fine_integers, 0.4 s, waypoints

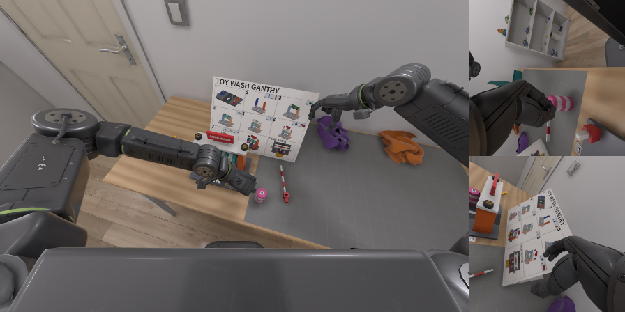R 503 -281 255, 0 0 -100, 82 57 0, 52, tips 13 7 105, 20 71 106, 6 72 105, -8 34 55, -18 33 50. L 338 -46 102, 36 -31 -88, 65 76 1, 0, tips 14 -37 103, 20 -43 106, 5 -42 105, -8 -35 51, -18 -34 46. Base. Head 0 56. Camera 125 -1 622, 55 0 -83, 1 -100 0
50261,-28116,25468,14586,27816,26,5178,1279,698,10476,1981,7119,10556,553,7153,10521,-811,3376,5540,-1791,3261,4974,33776,-4582,10221,9279,24991,-2259,0,1353,-3711,10306,2033,-4334,10571,503,-4182,10505,-807,-3507,5064,-1766,-3364,4606,0,0,0,53,9848

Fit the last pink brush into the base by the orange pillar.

50170,-28124,25506,14581,27809,28,5170,1281,725,10476,1979,7136,10556,550,7169,10523,-812,3384,5482,-1774,3261,4977,31086,-8108,9293,10881,23245,-3406,0,1369,-3905,10228,2032,-4164,10463,474,-4093,10432,-819,-3494,4980,-1736,-3365,4619,25,5,2,57,9848
